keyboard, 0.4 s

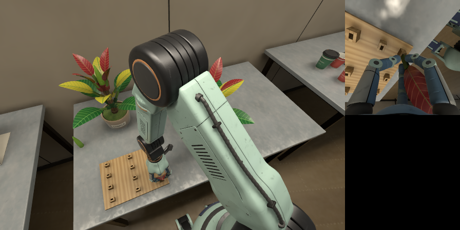R -55 750 221, 9 98 -20, 37 -22 -90, 13, tips 0 -13 146, 13 7 146, -14 7 147. Base. Head -20 53. Camera 811, 0 80 60, 100 0 0

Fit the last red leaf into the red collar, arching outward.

> r1 s1 x4 thumb 0 6 0 index 1 1 0 middle -1 1 0
